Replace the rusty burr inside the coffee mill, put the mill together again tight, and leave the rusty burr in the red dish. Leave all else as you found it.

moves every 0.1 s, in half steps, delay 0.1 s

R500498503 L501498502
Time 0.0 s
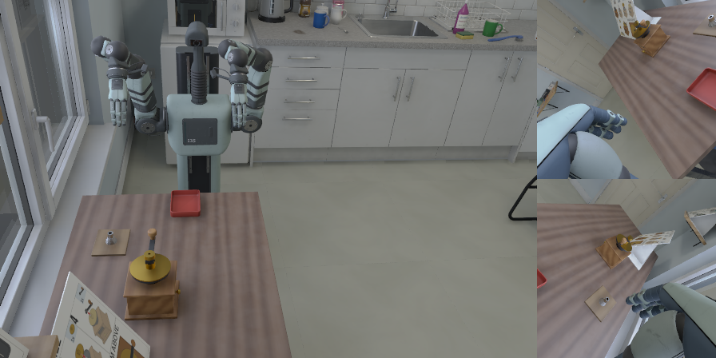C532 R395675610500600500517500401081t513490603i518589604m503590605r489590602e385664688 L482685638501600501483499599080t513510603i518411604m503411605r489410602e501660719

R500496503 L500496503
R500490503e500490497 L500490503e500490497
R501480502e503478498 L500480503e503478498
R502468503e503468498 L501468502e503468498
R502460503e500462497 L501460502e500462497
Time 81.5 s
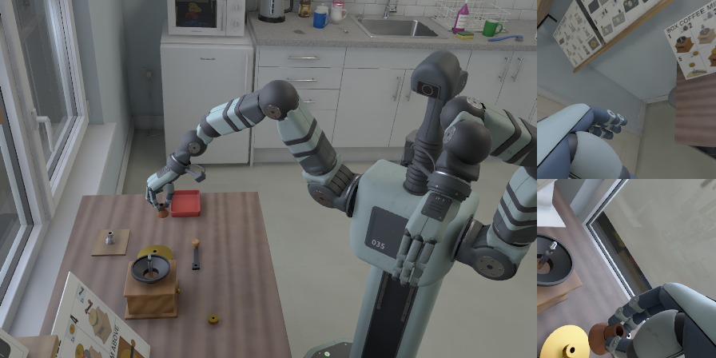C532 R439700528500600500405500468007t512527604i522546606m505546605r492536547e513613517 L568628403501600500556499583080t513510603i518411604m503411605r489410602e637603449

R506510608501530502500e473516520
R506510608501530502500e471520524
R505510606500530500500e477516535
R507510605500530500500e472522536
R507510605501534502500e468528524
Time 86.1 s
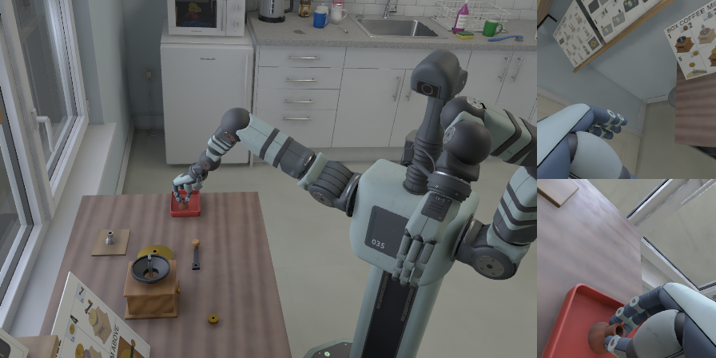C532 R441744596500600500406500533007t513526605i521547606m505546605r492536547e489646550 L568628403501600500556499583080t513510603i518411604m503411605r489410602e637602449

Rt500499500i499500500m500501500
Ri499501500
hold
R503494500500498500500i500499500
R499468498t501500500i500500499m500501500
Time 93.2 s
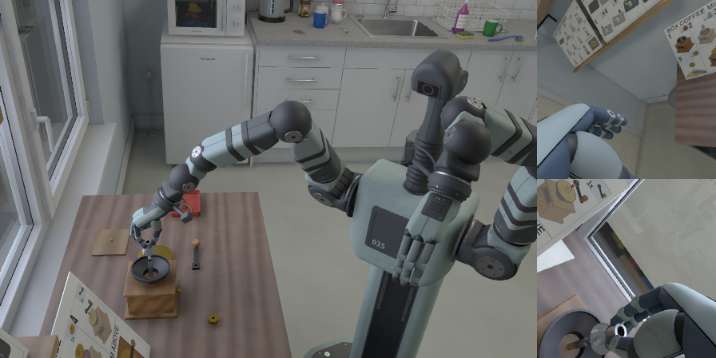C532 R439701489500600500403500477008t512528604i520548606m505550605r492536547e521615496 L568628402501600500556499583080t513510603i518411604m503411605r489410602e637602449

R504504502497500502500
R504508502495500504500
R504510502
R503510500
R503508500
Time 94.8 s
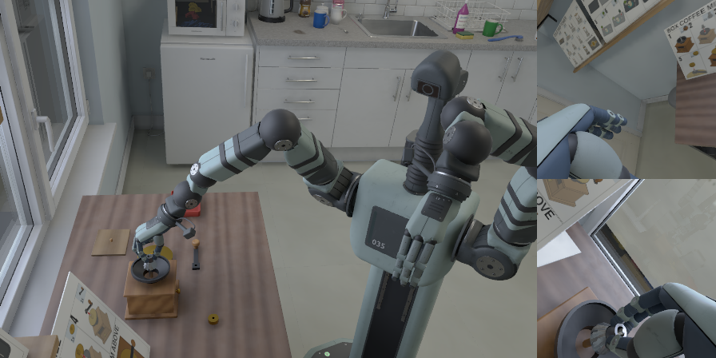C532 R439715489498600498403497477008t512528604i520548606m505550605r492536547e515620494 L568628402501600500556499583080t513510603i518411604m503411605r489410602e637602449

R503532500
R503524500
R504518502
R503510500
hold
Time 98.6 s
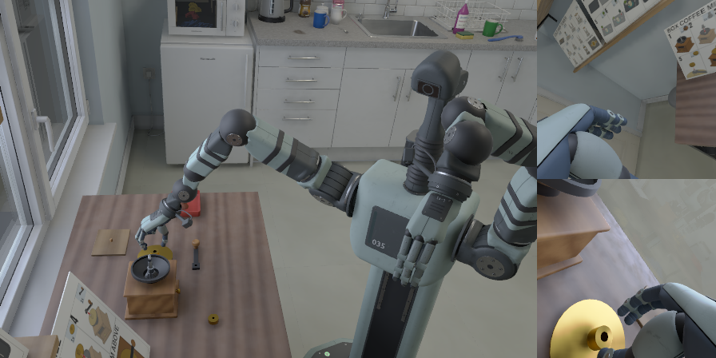C532 R431741530500600500403500475036t513516604i520565605m505564605r492534555e490636524 L568628403501600500556499583080t513510603i518411604m503411605r489410602e637602449

R503522500498498501500t500500501i500497500m500497501r500500501
R504506499t500505500i500493500m500493500
R503498500500498500500t500509500i500490500m500490500
R503498500t500511500i500489500m500489500
Rt500502500i500499500m500499500r500500499
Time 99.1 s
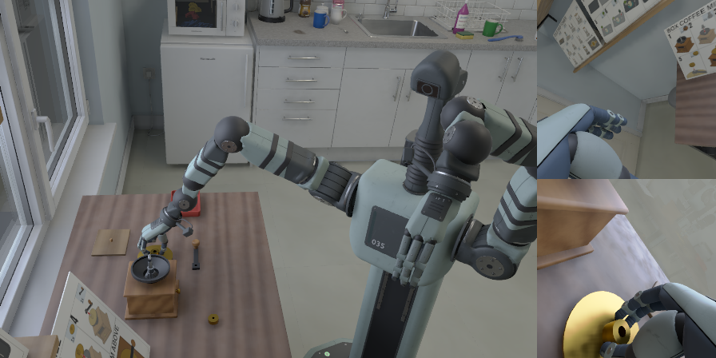C532 R431747530500600500403500474023t513521605i520557605m505557605r492534556e488641525 L568628403501600500556499583080t513510603i518411604m503411605r489410602e638602449

Rt500507498i499499499m500499498r500500498
Rt501515494i499496497m500495496r500500497
Rt502518493i499492497m500492496
R503492500r500500498
R503468500t501517495i499490498m500490497r500500498
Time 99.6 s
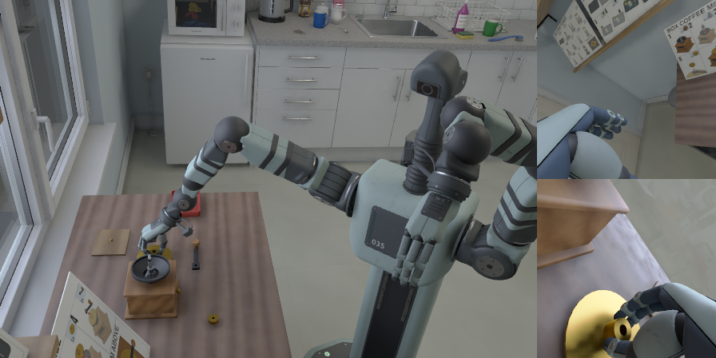C532 R431747530500600500403500474017t513525604i520555605m505555605r492534553e488641525 L567628403501600500556499583080t513510603i518411604m503411605r489410602e637602449

R502438499t501516495r500500498
R502414499r500500498
R503400500t501517494i498491497r500500498
R503396500
R502396499r500501498
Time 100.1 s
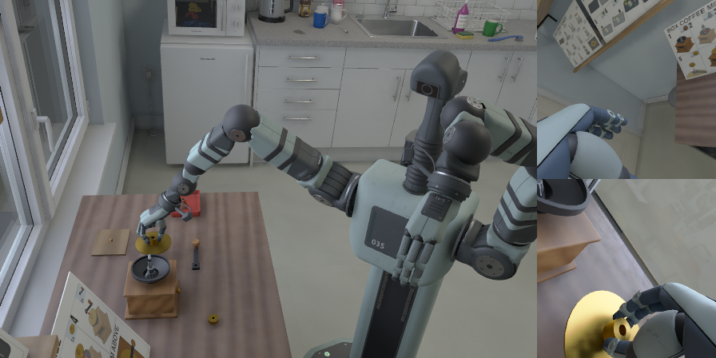C532 R431731530500600500403500474017t513525604i521554605m505555605r492534550e495630522 L568628402501600500556499583080t513510603i518411604m503411605r489410602e638602449

R500396497
R503400490
R506410468r500501498
R509426443
R511454419
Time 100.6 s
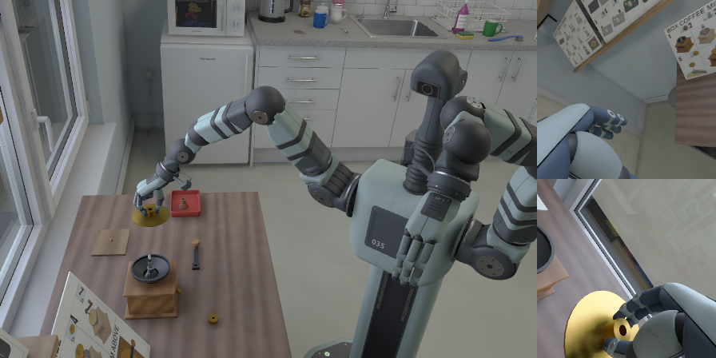C532 R431705527500600500403500474017t513525604i520554605m505555605r492535548e508616518 L568628403501600500556499583080t513510603i518411604m503411605r489410602e637602449

R513478405
R514492399
R514494402498500501500
R514498409
R513506420
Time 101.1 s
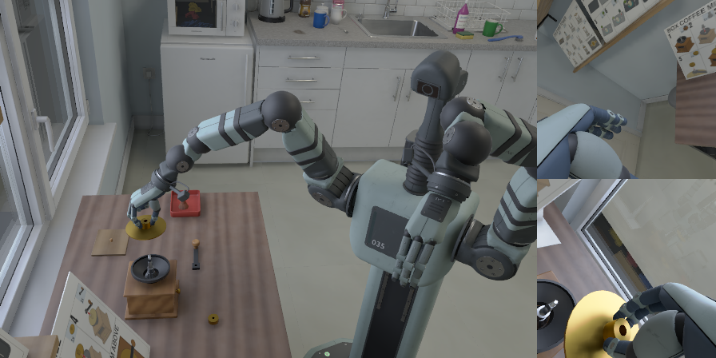C532 R434698502500600500403500474017t513525604i520554605m505555605r492536547e517614504 L567628402501600500556499583080t513510603i518411604m503411605r489410602e637602449

R509520448
R505528476
R504520495
R501506502
hold
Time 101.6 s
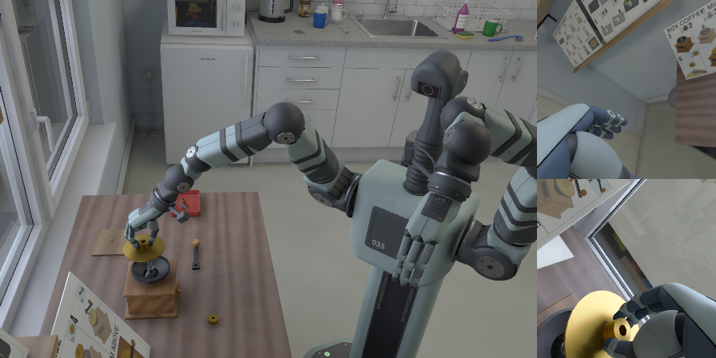C532 R435704490500600500403500474017t513525604i520554605m505555605r492536547e517617497 L567628402501600500556499583080t513510603i518411604m503411605r489410602e637602449

hold
hold
hold
R504498499
R510498497
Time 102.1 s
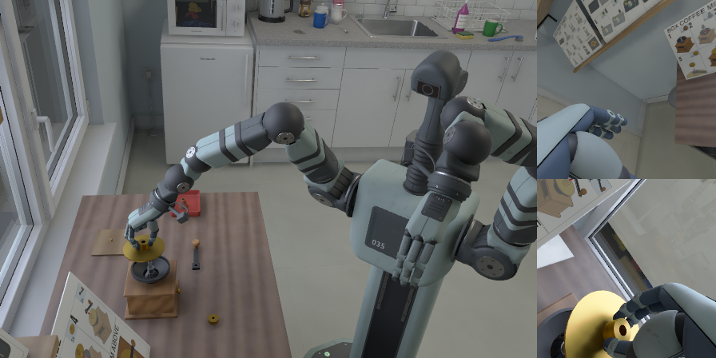C532 R435704490500600500403500474017t513525604i520554605m505555605r492536547e517617497 L568628402501600500556499583080t513510603i518411604m503411605r489410602e637602449

R515496496501500502500
R515496496
R515498496
R514498495501500502500
R512500496
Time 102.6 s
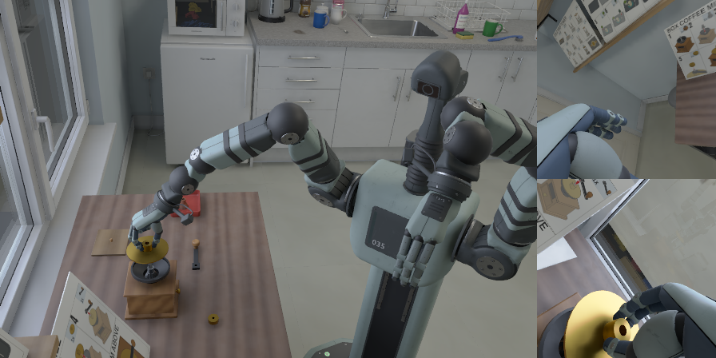C532 R438704489499600501403499474017t513525604i520554605m505555605r492536547e519616496 L568628402501600500556499583080t513510603i518411604m503411605r489410602e637602449

R507504500
R503506500
R503508500
R503510500e494510489
R504510502
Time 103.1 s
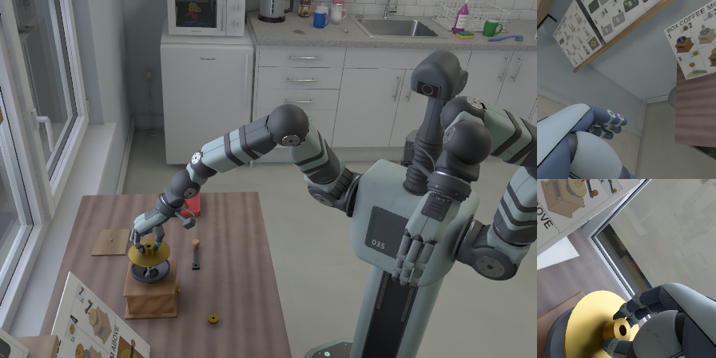C532 R439706489499600501403499474017t513525604i520554605m505555605r492536547e520617494 L568628403501600500556499583080t513510603i518411604m503411605r489410602e637602449

R503508500
R503508500498500501500
R503508500
R504508502
R503508500t502517494
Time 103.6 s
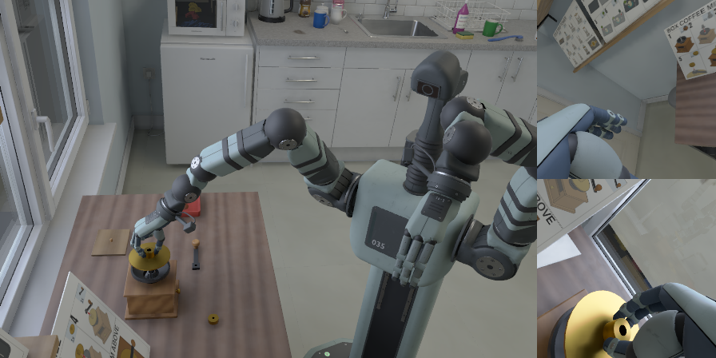C532 R439709489499600500403499474017t513525604i520554605m505555605r492536547e518618493 L568628403501600500556499583080t513510603i518411604m503411605r489410602e637602449

R503510500
R503510500
R504508502
R504508502
R503508500
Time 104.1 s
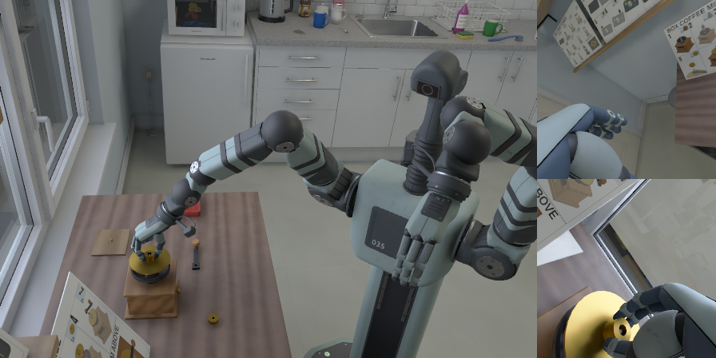C532 R439712489499600500403499474017t513525604i520554605m505555605r492536547e517620493 L567628403501600500556499583080t513510603i518411604m503411605r489410602e637602449

R503508500
R503508500
R503510500
R503510500
R503508500
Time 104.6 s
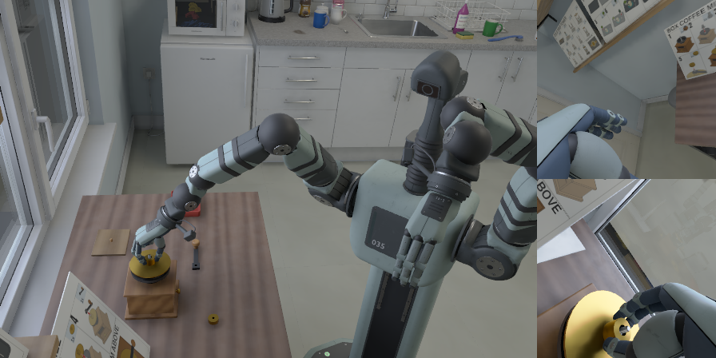C532 R439716489499600501403499474017t513525604i520554605m505555605r492536547e515621492 L568628403501600500556499583080t513510603i518411604m503411605r489410602e637602449

R503508500
R503508500
R503508500
R503508500
hold
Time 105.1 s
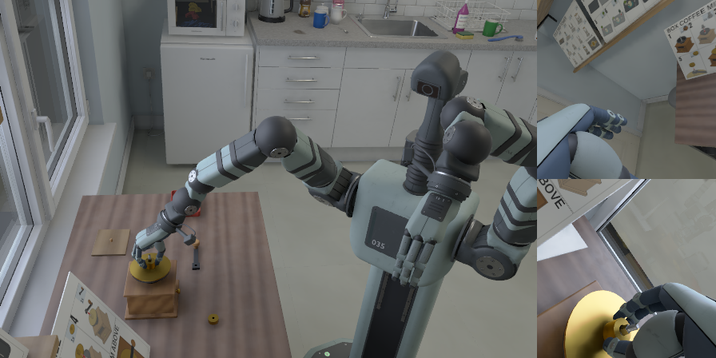C532 R439718489499600500403499474017t513525604i520554605m505554605r492536547e513623492 L568628403501600500556499583080t513510603i518411604m503411605r489410602e637602449

R503498500
hold
R503498500
hold
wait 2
R503498500500498500500t502515496i499493498m500492497
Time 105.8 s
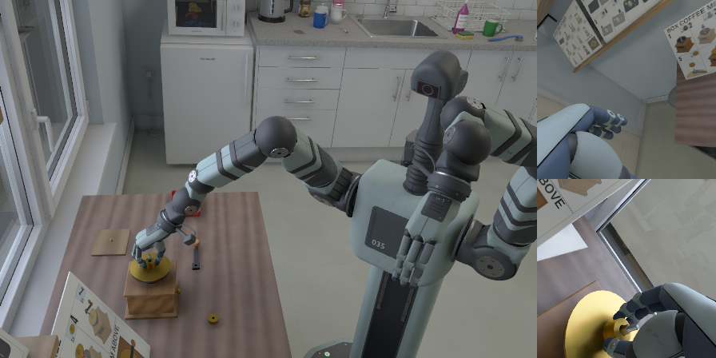C532 R439718489499600500403499474017t513525604i520554605m505554605r492536547e513623492 L568628403501600500556499583080t513510603i518411604m503411605r489410602e637602449

Rt501506498i499497499m500497498
Rt500499500i500501500m500501500
R503498500500502500500
R503498500500500500500
R503496500t500499500i500501500m500501500
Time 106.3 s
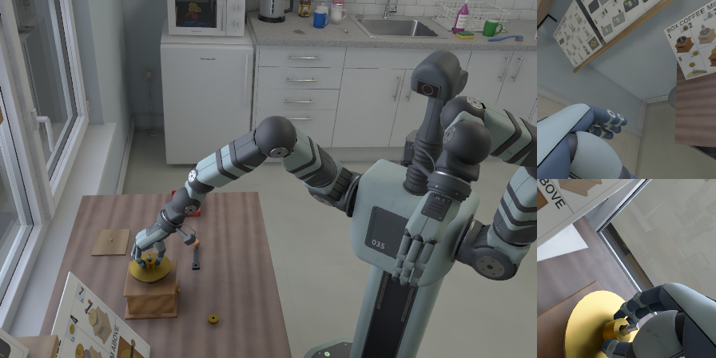C532 R439718489499600500404499474020t513523604i520556605m505556605r492536547e513623492 L568628403501600500556499583080t513510603i518411604m503411605r489410602e637602449

R504478502t500498500i500502500m500502500
R504460502t500494500i500506500m500506500r500499502
R503448500t500491500i500509500m500509500r500499504
R503446500m500507500r500498505
R503454500r500499505
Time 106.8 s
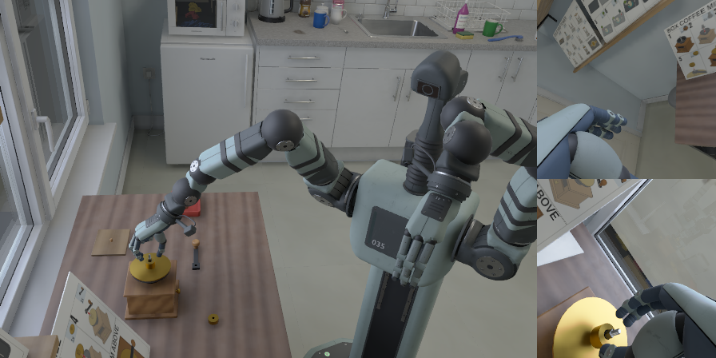C532 R439710489499600500404499473034t513516604i520563605m505564605r492535550e517619493 L568628403501600500556499583080t513510603i518411604m503411605r489410602e637602449

R503468500r500499504
R502484499r500500503
Rr500500502
hold
hold
hold
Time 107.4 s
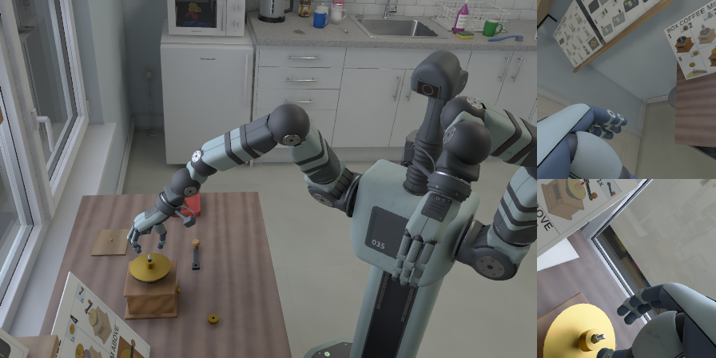C532 R439705489499600501404499473040t513513604i520565605m505566605r492534555e520616495 L568628402501600500556499583080t513510603i518411604m503411605r489410602e637602449

Rt499494501i500507500m500503500r500500501
Rt499480500i499523497m500515499r499501513
Rt500466493i498536490m499529495r498521536
Rt500464486i498535485m498535490r498553539
Rt499475485i498523487m498529487r499575517
Rt500487490m499518490
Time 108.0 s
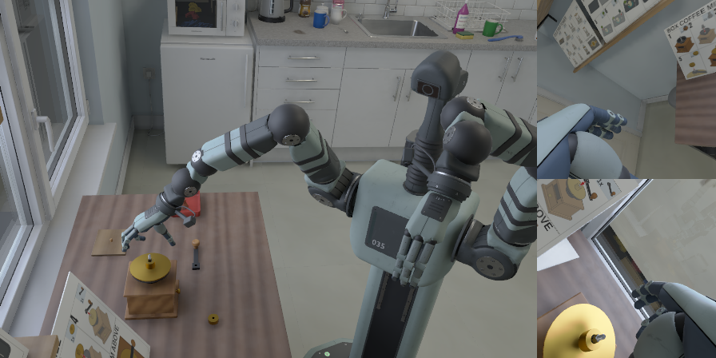C532 R439705489499600501404499473081t513477597i518604594m504598599r489567597e520616495 L568628403501600500556499583080t513510603i518411604m503411605r489410602e637602449

Rt500494494
Rr500509494
R502492503500498497500t500502502i500498502m500498502r500498502
R503474508502490486500t500504504i500497503
R506458518506480475500t500503503i500498502m500498501
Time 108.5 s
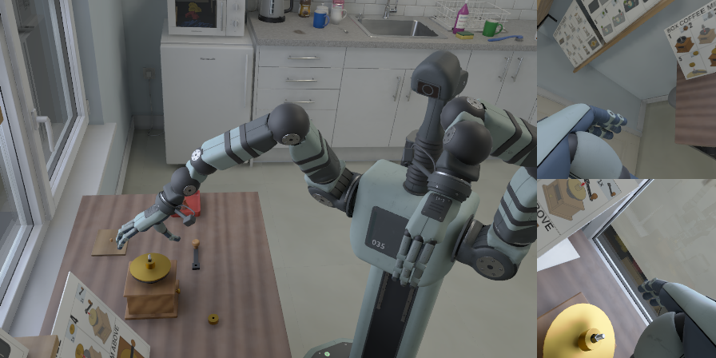C532 R439704489501600501404501472081t512470590i518609591m503609592r490609590e520616495 L568628402501600500556499583080t513510603i518411604m503411605r489410602e637602449

R517466542506468478500t500500499i500498501m500498501
R528484564502456486500t500501501i500498501m500499500
R537498582501452494500t500504502i500495503m500498501
R541502594500450497500t501500500i500499501m500499501
R545504599502450499500t500501500m500500501e484496562
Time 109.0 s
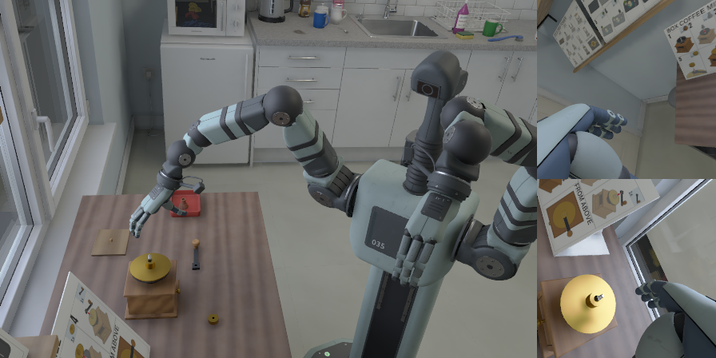C532 R445699504512599508421515441081t513473593i517604594m503607594r490606592e516612510 L568628403501600500556499583080t513510603i518411604m503411605r489410602e637602449

R545506599500448500500t500505503i500498501m500498501e477508545
R544510592500444500500t500499500i501500500m500499501e461522535
R539518585502438499500t500500501i500499501e456528541
R536536578502438499500t500505503i500496502m500497501e453534551
R533556570499442498500t500499500i500501500m500501500
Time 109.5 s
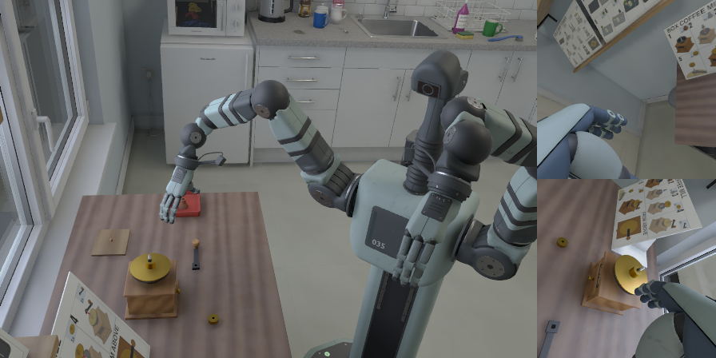C532 R456702529506599514462515409081t513474594i518604595m503605595r490606592e509615523 L568628402501600500556499583080t513510603i518411604m503411605r489410602e637602449

R527576555500446497500i500502499m500501500
R519592538502450499500
R512598519500454500500
R506592508500458500500e455560517
R504572502500468500500t500500499
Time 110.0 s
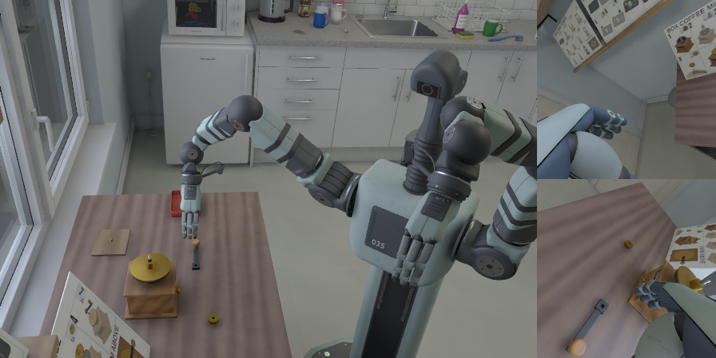C532 R460725540501599515508515401081t513473594i518605594m503606595r490606592e495630533 L567628402501600500556499583080t513510603i518411604m503411605r489410602e637602449

R504548502501478502500
R504522502501488502500
R503504500
hold
hold
R507506480494502499500
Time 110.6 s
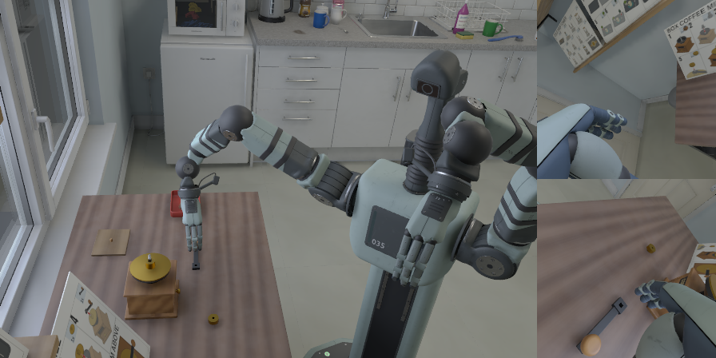C532 R461734540498599515522515404081t513473593i518605594m503606595r490606592e490637534 L568628402501600500556499583080t513510603i518411604m503411605r489410602e638602449

R512516463492502499500
R513528468493502500500
R508538481496500501500
R506544491
R503546498
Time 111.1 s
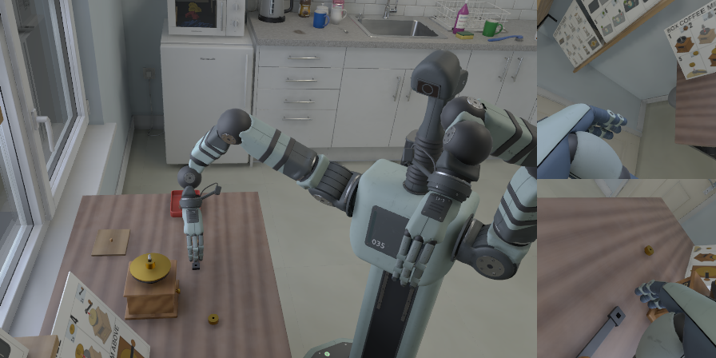C532 R462740533499599510521510403081t513473593i518605594m503606595r490606592e488640533 L568628402501600500556499583080t513510603i518411604m503411605r489410602e637602449

R503538500
R503528500i500498502m500497502r500497502
R503516500t500504503i500494504m500494504r500493504
R503504500498498501500t500507505i500491506m500491506r500490506
Rt500500501i500489507m500490507r500489507
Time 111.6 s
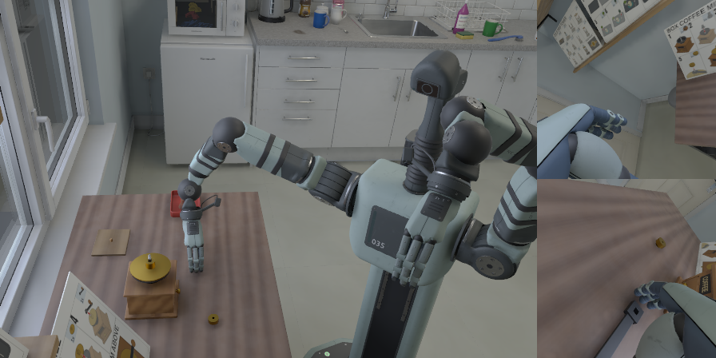C532 R462750533499599510521510403081t513474593i518603596m504603597r490603594e485646535 L568628403501600500556499583080t513510603i518411604m503411605r489410602e638602449

R501498502500500500500t500497498i500489507m500489506r500489506
R501500502i500493504m500500499r500493503
Ri500493503r500503498
Rt499502501i500497501m500496501r500501500
R501500502500498500500t499507504i500496502m500494503
